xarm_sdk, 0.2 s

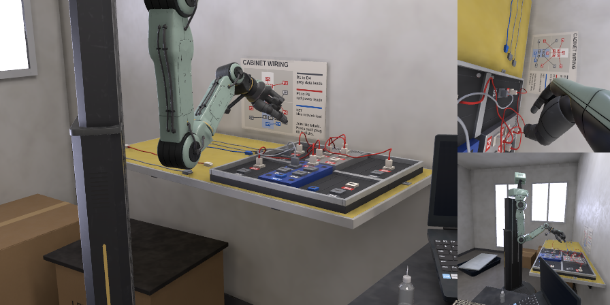R 459 327 181, 76 -17 -63, 22 97 1, 15, tips 20 32 148, 21 80 150, 8 53 90, -14 48 80. Base. Camera -3 -1481 531, 15 96 -24, 99 -16 -2
arm.set_servo_cartesian([458.9, 327.3, 180.7, 178.7, 51.1, 166.0])
arm.set_gripper_position(113)
arm.move_thumb(19.5, 31.8, 148.4)
arm.move_index(20.6, 79.8, 150.2)
arm.move_middle(7.9, 52.6, 89.5)
arm.move_ring(-13.6, 48.3, 79.9)
base.move(0.0, 0.0, 0.0)

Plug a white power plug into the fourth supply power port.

arm.set_servo_cartesian([455.5, 327.3, 182.2, 178.7, 51.3, 166.0])
arm.move_thumb(19.6, 31.8, 148.4)
arm.move_index(20.6, 80.0, 149.9)
arm.move_middle(7.8, 52.7, 89.2)
arm.move_ring(-13.6, 48.2, 79.3)
base.move(-30.7, 0.0, 0.0)
